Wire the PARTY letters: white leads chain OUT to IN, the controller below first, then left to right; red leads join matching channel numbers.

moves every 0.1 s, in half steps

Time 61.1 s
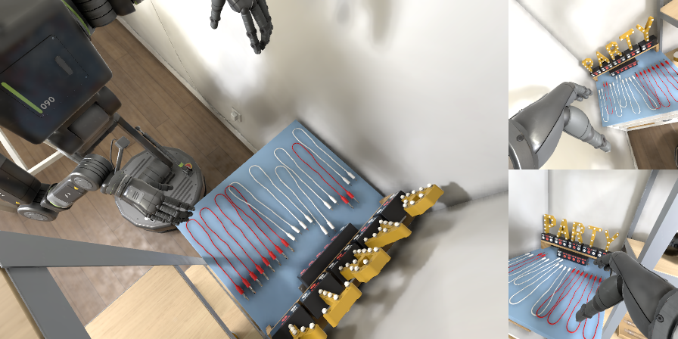C570 R452678290559580510565461435096t515488623i521606624m504606625r487607622l472604602e343697292 L493605363500600500416500554096t515512623i521394624m504394625r487393622l472396602e474606437

R404590518576538534500e441508550
R405578521567538533500e443504547
R410566522559538532500e448500541
R418552521551534529500e456498535
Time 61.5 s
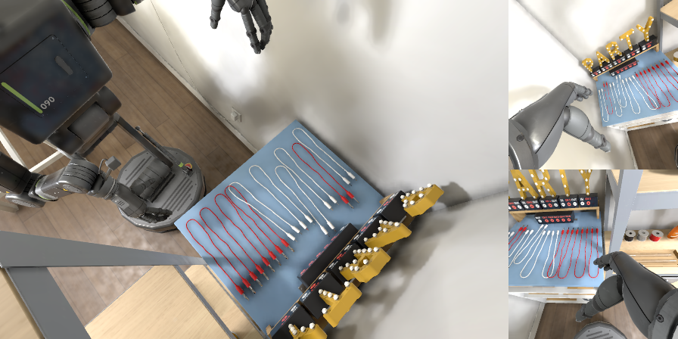C570 R432697296547579539546516413096t515488623i521606624m504606625r487607622l472604602e330698302 L493605363500600500416500554096t515512623i521394624m504394625r487393622l472396602e474606437

R424544520544530528500e461496531
R435534520534526525500e467496526
R447526517528522521500e474496521
R458520513522516517500e479496517
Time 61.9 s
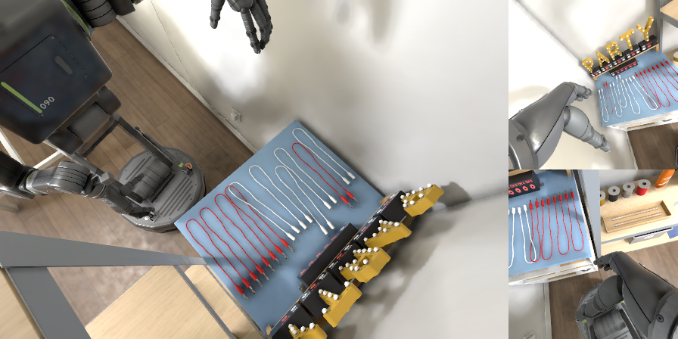C570 R416706302542573553520550416096t515488623i521606624m504606625r487607622l472604602e322697308 L493605363500600500416500554096t515512623i521394624m504394625r487393622l472396602e473606437

R466514507516512513500e486498512
R478506505510508509500e490498508
R487504501
hold
